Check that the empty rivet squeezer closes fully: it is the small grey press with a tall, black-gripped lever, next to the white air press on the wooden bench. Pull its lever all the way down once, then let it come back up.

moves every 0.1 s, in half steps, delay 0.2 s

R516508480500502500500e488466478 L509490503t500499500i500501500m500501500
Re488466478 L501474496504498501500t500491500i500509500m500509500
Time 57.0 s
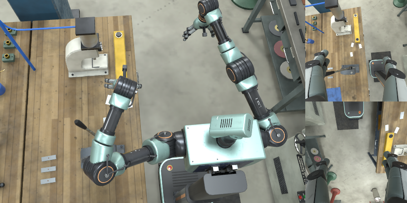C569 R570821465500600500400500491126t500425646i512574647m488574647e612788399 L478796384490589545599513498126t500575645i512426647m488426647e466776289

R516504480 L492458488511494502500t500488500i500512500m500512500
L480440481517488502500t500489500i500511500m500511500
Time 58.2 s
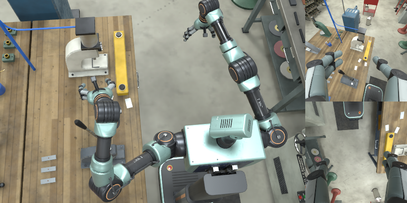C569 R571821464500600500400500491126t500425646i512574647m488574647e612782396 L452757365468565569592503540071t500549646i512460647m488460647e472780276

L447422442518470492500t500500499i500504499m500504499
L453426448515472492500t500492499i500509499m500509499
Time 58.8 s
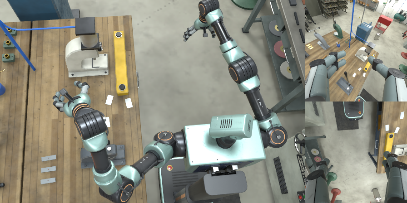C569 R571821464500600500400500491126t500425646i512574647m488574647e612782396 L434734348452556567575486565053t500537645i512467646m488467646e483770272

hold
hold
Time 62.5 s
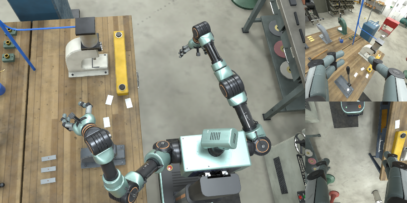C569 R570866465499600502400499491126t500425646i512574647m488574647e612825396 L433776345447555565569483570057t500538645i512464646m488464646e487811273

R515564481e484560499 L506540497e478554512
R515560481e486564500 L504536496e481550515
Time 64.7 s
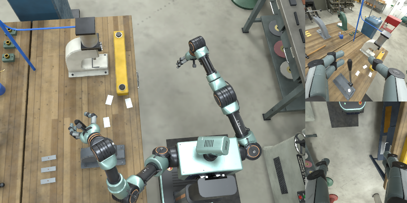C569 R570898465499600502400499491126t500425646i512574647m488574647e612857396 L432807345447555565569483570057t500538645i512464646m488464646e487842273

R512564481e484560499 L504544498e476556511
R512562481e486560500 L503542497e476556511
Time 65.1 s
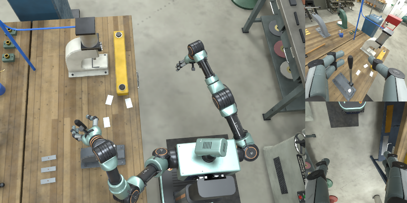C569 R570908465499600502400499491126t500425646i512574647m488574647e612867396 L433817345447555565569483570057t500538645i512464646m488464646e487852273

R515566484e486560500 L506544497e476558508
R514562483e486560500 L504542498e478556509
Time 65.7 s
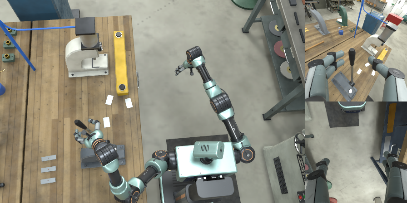C569 R571923465499600502400499491126t500425646i512574647m488574647e612882396 L433832345447555565569483570057t500538645i512464646m488464646e487867273

R512560484e486558500 L504542498e476556508
R512560484e486558500 L504542498e478556509
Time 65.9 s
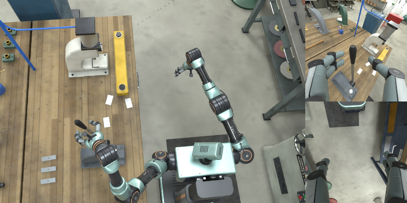C569 R571929465499600502400499491126t500425646i512574647m488574647e612889396 L433838345447555565569483570057t500538645i512464646m488464646e486874273

R512556484e487556499 L504536498e482550511
R512546484e487558502 L503528497e485540513
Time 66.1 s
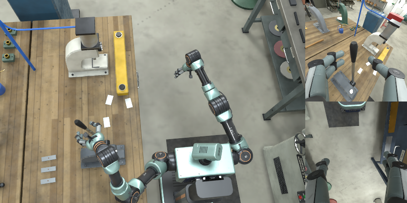C569 R571933465499600502400499491126t500425646i512574647m488574647e612891396 L433841345447555565569483570057t500538645i512464646m488464646e486876273

R514534485e487546502 L504518496e483532512
R508514491e490528499
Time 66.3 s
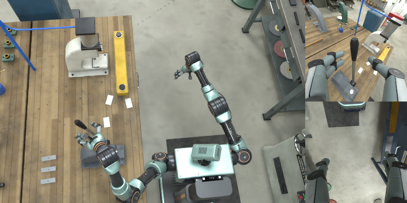C569 R571937464499600501400499491126t500425646i512574647m488574647e612896395 L433845345447555565569483570057t500538645i512464646m488464646e487880273

Re489516498
hold
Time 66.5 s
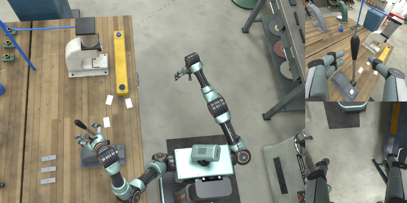C569 R571940464500600500400500491126t500425646i512574647m488574647e612900396 L433847345447555565569483570057t500538645i512464646m488464646e488883274

L503502497
hold
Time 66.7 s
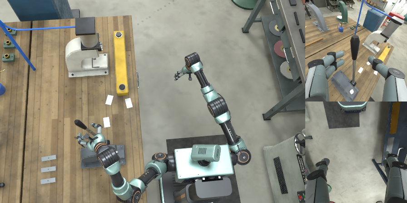C569 R571940464500600500400500491126t500425646i512574647m488574647e612900396 L433846345447555565569483570057t500538645i512464646m488464646e488883274

L503502500t500497500i500502500m500502500
L492512512501502501500t500489500i500511500m500511500
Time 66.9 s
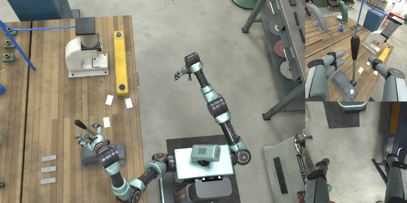C569 R571940464500600500400500491126t500425646i512574647m488574647e612901396 L433847345447555565569483570057t500538645i512464646m488464646e487883274

L478524526t500488500i500512500m500512500
L463538542501502501500t500488500i500512500m500512500
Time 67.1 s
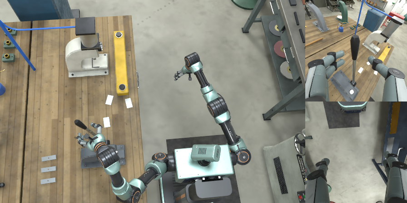C569 R571940464500600500400500491126t500425646i512574647m488574647e612901396 L432847345447555565569483570055t500537645i512464646m488464646e487883274

L458542551503504500500t500488500i500512500m500512500
L466538548503504500500t500498500i500501500m500501500
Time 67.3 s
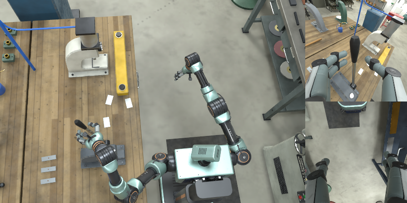C569 R571939464500600500400500491126t500425646i512574647m488574647e612901397 L429850349448554566570483569038t500528646i512473647m488473647e484885275

L479528543t500492497i500506498m500506498
L493518534501502501500t500483493i500514495m500514495
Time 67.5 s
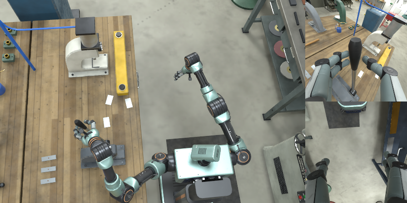C569 R571940464500600500400500491126t500425646i512574647m488574647e612901397 L424855355449554567571482568027t500522646i512478647m488478647e479888277

L502510527t500476490i500520494m500520494
L505506518t500501503i500501502m500501502
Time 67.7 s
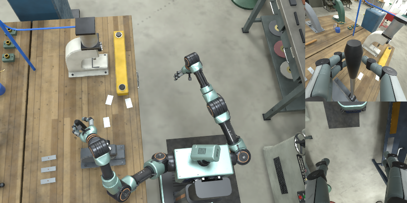C569 R571940464500600500400500491126t500425646i512574647m488574647e612901397 L422858360449554568572482567023t500520644i512480646m488480646e475891279

L508502512501500501500t500505503i500497502m500497502
L509500508t500513506i500492504m500492504
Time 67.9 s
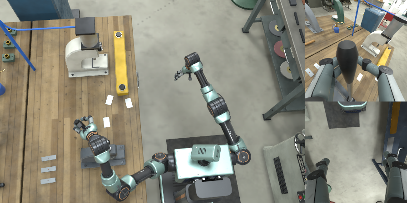C569 R571940464500600500400500491126t500425646i512574647m488574647e612901397 L422859362450553568572482567000t500504639i512492642m488491642e473892280

L510498504m500495502
Lt500504502
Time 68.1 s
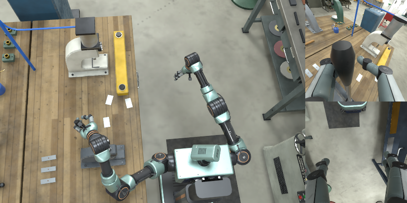C569 R571940464500600500400500491126t500425646i512574647m488574647e612901396 L422859364450553568572482567008t500512643i512487645m488486645e473892281

Lm500499501
hold
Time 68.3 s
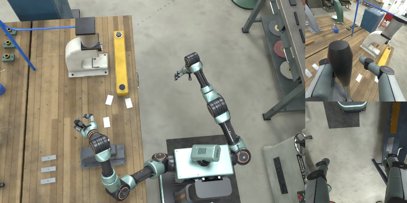C569 R571940464500600500400500491126t500425646i512574647m488574647e612901396 L422859364450553568572482567016t500516645i512484647m488482647e473892281

Lm500501500
L506496500m500502500
L518494501502506504500m500503499
L537490502502514510500
L557486504503524514500i500502500m500504499
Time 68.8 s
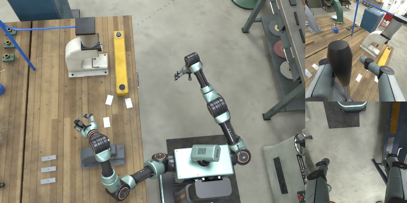C569 R571940464500600500400500491126t500425646i512574647m488574647e612901397 L422859364450553569572482567018t500517646i512483647m488481648e473891281

L575484504502532518500m500504499
L588486505502538521500m500505499
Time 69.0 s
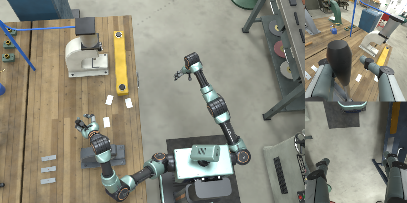C569 R571940464500600500400500491126t500425646i512574647m488574647e612901397 L425859364452551571576484563018t500517646i512482647m488481648e473892280

L596490505501542525500i500504499
L599496505500544527500m500506498
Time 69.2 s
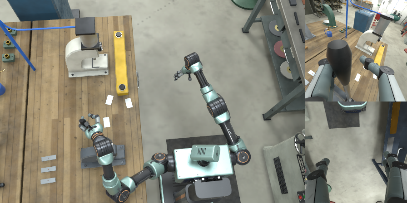C569 R571939464500600500400500491126t500425646i512574647m488574647e612901397 L432857365457547577583488554018t500517646i512482647m488481647e474894278

L603500503498544528500i500504499
L603506503495542528500i500504499m500506498
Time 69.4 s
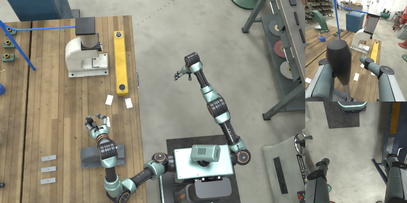C569 R571940464500600500400500491126t500425646i512574647m488574647e612901397 L441856366465543583591496541018t500517646i512482647m488482647e474896275

L605510502494544530500
L600516501493542529500m500505499
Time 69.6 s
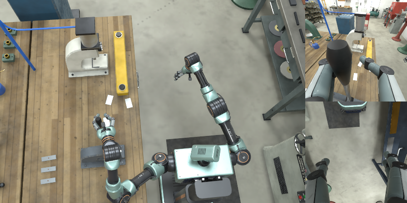C569 R571939464500600500400500491126t500425646i512574647m488574647e612901397 L451856366474541588596505526017t500517646i512483647m488483647e474898273

L599522499493540529500
L600530498491538527500
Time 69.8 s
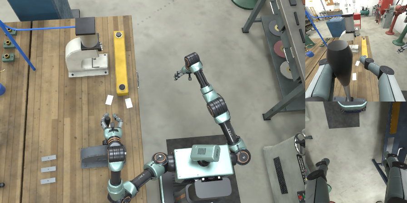C569 R571940464500600500400500491126t500425646i512574647m488574647e612901397 L462858367484540590598516510016t500517646i512484647m488484646e475900271

L598534498491536527500
L596540497490536529500m500503500
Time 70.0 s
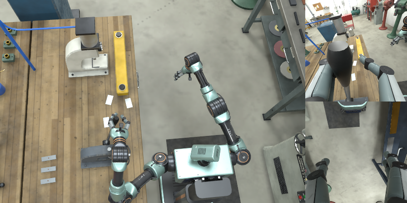C569 R571940464500600500400500491126t500425646i512574647m488574647e612901397 L472860367493542591596526495015t500517646i512485646m488485646e476900270

L592544495488536527500
L590550494487534526500
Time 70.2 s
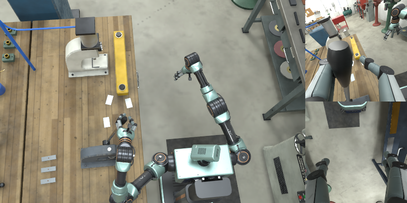C569 R571940464500600500400500491126t500425646i512574647m488574647e612901397 L481864367501544590592535482015t500517646i512485646m488485646e478901268

L586554496487532526500
L583560496488532524500
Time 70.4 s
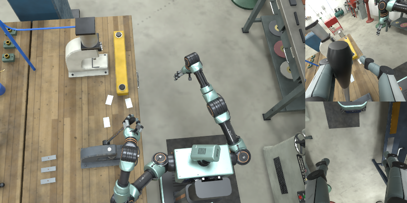C569 R571940464500600500400500491126t500425646i512574647m488574647e612901397 L490870367508548587585543469015t500517646i512485646m488485646e479901267

L579564494488530524500
L575568493487528523500i500502500m500502500
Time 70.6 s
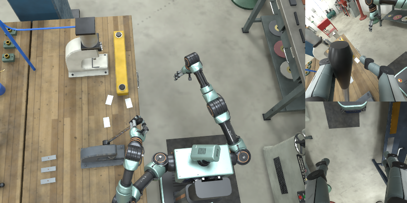C569 R571940464500600500400500491126t500425646i512574647m488574647e612901397 L498876367513553584576549457015t500517646i512485646m488485647e481901265

L572572493488526522500i500502500
L566570493488524519500i500502500m500502499
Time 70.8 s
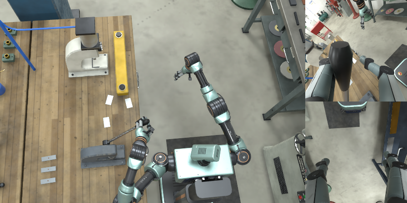C569 R571940464500600500400500491126t500425646i512574647m488574647e612901397 L506883367517558580567553447015t500517646i512484646m488485647e482901264

L556564492489520517500
L546552494492516514500
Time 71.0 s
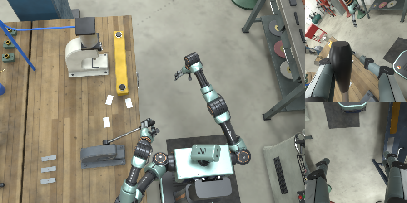C569 R571940464500600500400500491126t500425646i512574647m488574647e612901396 L512891367519563575557555439016t500517646i512484647m488484647e483901263

L539542493493512510500
L534530493496508507500i500504499
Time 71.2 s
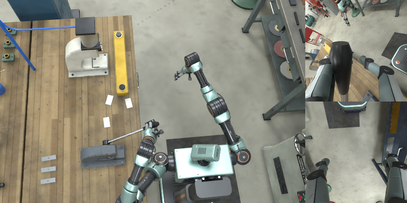C569 R571940464500600500400500491126t500425646i512574647m488574647e612901396 L516898366521567571549556433016t500517646i512483647m488485646e485901262

L530524495497508506500
L525514493m500501500
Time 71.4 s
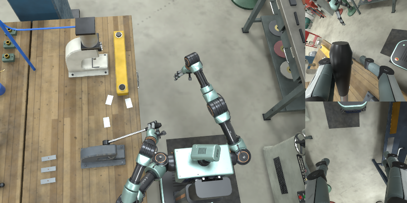C569 R571940464500600500400500491126t500425646i512574647m488574647e612901396 L519903366521569569544556430016t500517646i512483647m488485646e484901262

L522510494497502503500i500507499
hold
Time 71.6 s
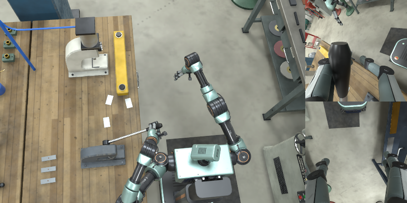C569 R571940464500600500400500491126t500425646i512574647m488574647e612901396 L520905366522570568542556429017t500517646i512481647m488484646e484902263

L521508495497500503500i500510499m500504500
Li500511498
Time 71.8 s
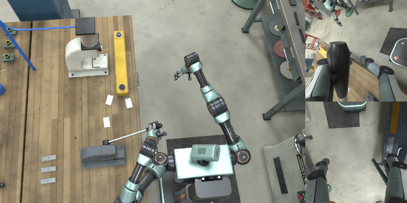C569 R571940464500600500400500491126t500425646i512574647m488574647e612901396 L520905366523570568541556428019t500517646i512479647m488483647e484901263

Li500512498
L515496495500496500500i500512497m500505499
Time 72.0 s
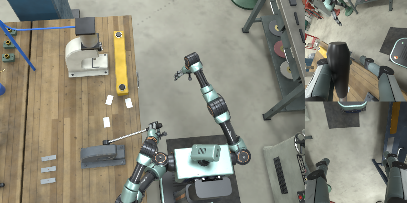C569 R571940464500600500400500491126t500425646i512574647m488574647e612901396 L520905366522570567541556428019t500517646i512479647m488482647e484901263

L507478496503492497500i500513498
R509504487 L496456496507488493500i500511498
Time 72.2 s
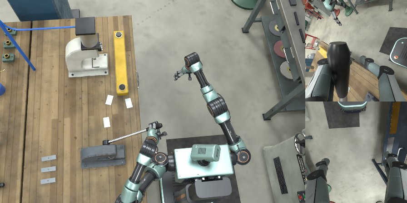C569 R571940464500600500400500491126t500425646i512574647m488574647e612901396 L520905366522570567541556428018t500517646i512480647m488482647e484901263

L484436493509484487500
L471426493511480485500
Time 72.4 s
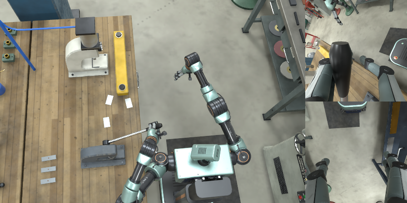C569 R571940465500600500400500491126t500425646i512574647m488574647e612901396 L519904366522570568543555429015t500517646i512485646m488485647e485901262

L463422493512478484500i500506498
L454422493514474483500m500501500
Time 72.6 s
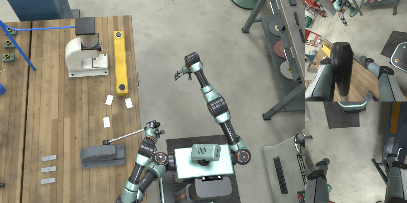C569 R571940465500600500400500491126t500425646i512574647m488574647e612901396 L516897367521567571550555433013t500517646i512486646m488486646e484901263

L449424493513472480500i500505499
L443428494515470478500i500504499m500499500
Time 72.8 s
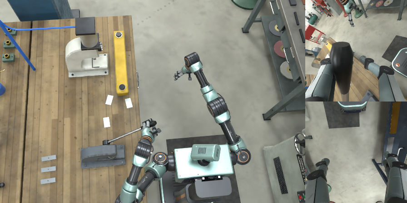C569 R571940464500600500400500491126t500425646i512574647m488574647e612901396 L511889367520563575559554439013t500517646i512487646m488486646e484900263

L439434495515468478500i500503500
L432438494513466477500i500502500
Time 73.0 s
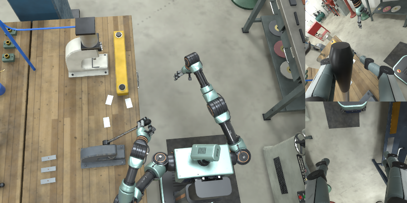C569 R571940464500600500400500491126t500425646i512574647m488574647e612901396 L504881367517558580569551448013t500517646i512488646m488486646e482900264

L429444494513466477500
L425448496513464474500i500502500
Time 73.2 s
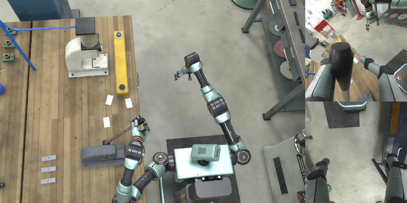C569 R571940464500600500400500491126t500425646i512574647m488574647e612900396 L497874367513553584578547459013t500517646i512487646m488485647e480900266

L425456496512462476500i500501499
L422460496510460474500m500500499
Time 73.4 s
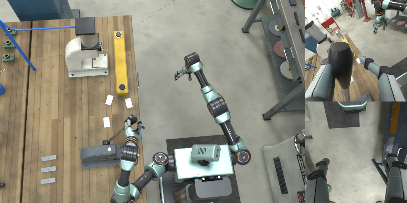C569 R571940464500600500400500491126t500425646i512574647m488574647e612900396 L488868367508548587586540470014t500517646i512487646m488485647e478901267

L419466496510460474500i500501499m500500499
L415470495509458473500i500501500
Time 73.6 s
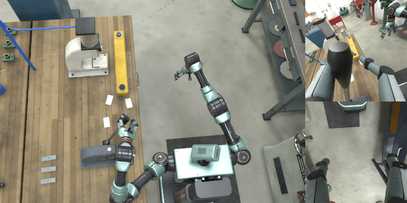C569 R571940464500600500400500491126t500425646i512574647m488574647e612900396 L479863367501544590593532484014t500517646i512486646m488484647e477901269

L412476495506456473500i500501500m500500501
L415482495505456474500i500501500
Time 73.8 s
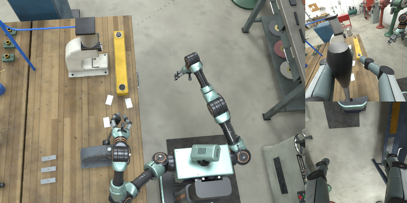C569 R571940464500600500400500491126t500425646i512574647m488574647e612901396 L469860367493542591597523497015t500517646i512486646m488484646e476900270

L415488495505454474500i500501500
L413494493503454476500
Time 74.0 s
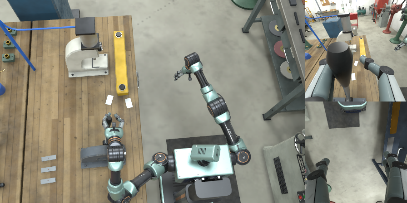C569 R571940464500600500400500491126t500425646i512574647m488574647e612901396 L459857367483541590598512513015t500517646i512485646m488484646e475899272

L412500495501452476500
L421504494499456477500m500502499
